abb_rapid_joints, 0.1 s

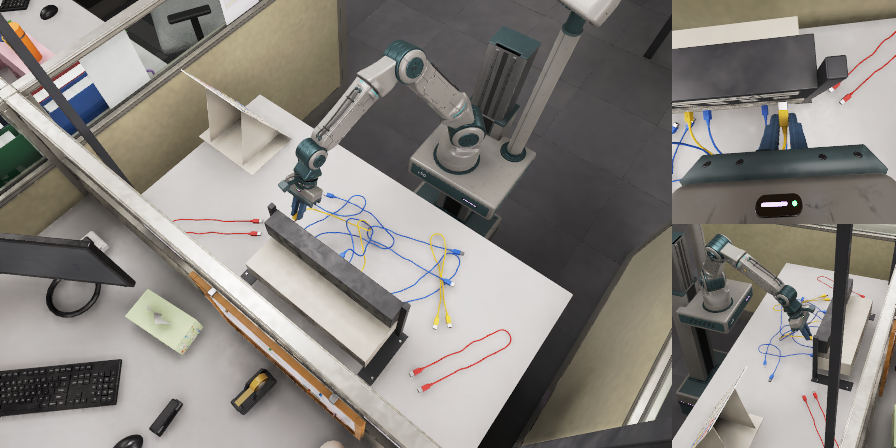R joints 49 33 34 90 -14 39 -13, 642 -231 202, 42 0 -91, -1 -100 -1, 13. Torso joints 498. Base. Camera 1088 348 1431, -35 -33 -88, -63 77 -4
MoveAbsJ [49.3,32.8,34.5,90.4,-13.6,38.9,-13.3], vmax, fine, tool0;
g_MoveTo 12.7;
Set_torso [498.4];
Set_base [0.0,0.0,0.0];

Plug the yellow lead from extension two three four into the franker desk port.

MoveAbsJ [48.5,33.5,34.2,89.2,-13.9,39.3,-12.9], vmax, fine, tool0;
g_MoveTo 0.0;
Set_base [0.2,0.0,0.0];
